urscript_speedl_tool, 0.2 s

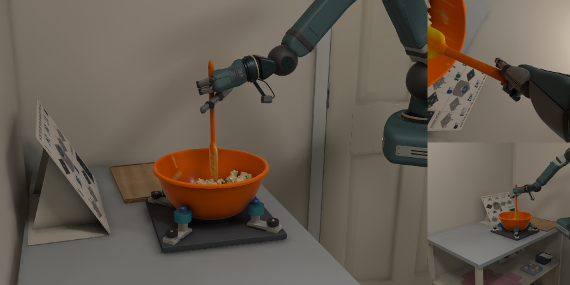R -54 273 1368, -87 32 37, -42 -9 -90, 0, tips 66 96 78, 23 46 56, 5 45 54. Base. Camera 606, 0 28 96, 100 0 0

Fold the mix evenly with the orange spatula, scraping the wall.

speedl(in_tool([0.004, -0.060, -0.069, 0.00, 0.00, 0.00]), a=5)
rq_move(255)
set_thumb([0.000, 0.000, 0.000])
set_index([0.000, 0.000, 0.000])
set_middle([0.000, 0.000, 0.000])
set_base([0.000, 0.000, 0.00])
